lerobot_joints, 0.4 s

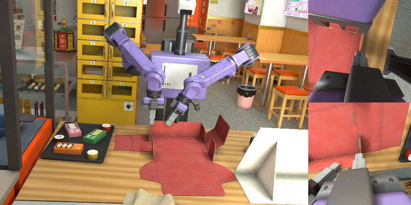R joints 140 25 36 107 -29 -70 62, 478 -152 89, -1 0 -100, 7 -100 0, 0. L joints 125 15 54 105 -36 -41 -15, 444 -69 73, 3 -46 -89, -100 -5 0, 2. Torso joints 623. Base. Camera 1853 -228 650, -95 6 -32, 3 100 8
{"right_j1.pos": 140.3, "right_j2.pos": 25.3, "right_j3.pos": 35.8, "right_j4.pos": 106.5, "right_j5.pos": -28.5, "right_j6.pos": -70.3, "right_j7.pos": 62.4, "right_grip.pos": 0, "left_j1.pos": 124.8, "left_j2.pos": 15.3, "left_j3.pos": 54.2, "left_j4.pos": 104.7, "left_j5.pos": -36.2, "left_j6.pos": -41.2, "left_j7.pos": -14.6, "left_grip.pos": 3, "t1.pos": 623.3, "forward.pos": 0.0, "left.pos": 0.0, "turn_left.pos": 0.0}

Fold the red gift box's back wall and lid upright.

{"right_j1.pos": 135.4, "right_j2.pos": 26.8, "right_j3.pos": 41.7, "right_j4.pos": 98.2, "right_j5.pos": -27.9, "right_j6.pos": -79.0, "right_j7.pos": 44.8, "right_grip.pos": 79, "left_j1.pos": 124.4, "left_j2.pos": 15.4, "left_j3.pos": 54.4, "left_j4.pos": 104.4, "left_j5.pos": -36.0, "left_j6.pos": -41.7, "left_j7.pos": -15.1, "left_grip.pos": 0, "t1.pos": 623.7, "forward.pos": 0.1, "left.pos": 0.0, "turn_left.pos": 0.0}
